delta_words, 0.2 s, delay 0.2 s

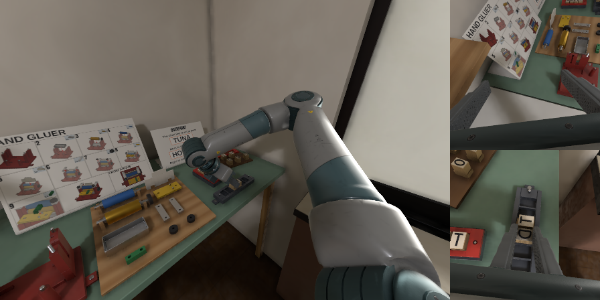R 35 395 518, 47 76 45, 70 0 -72, 27. L -634 111 120, 23 67 70, 93 7 -37, 128. Base. Head -38 25. Camera 435, 0 43 90, 100 0 0

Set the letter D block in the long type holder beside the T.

R down 1 tipaway 0 open 11 L right 0 tipaway 0 B500500500
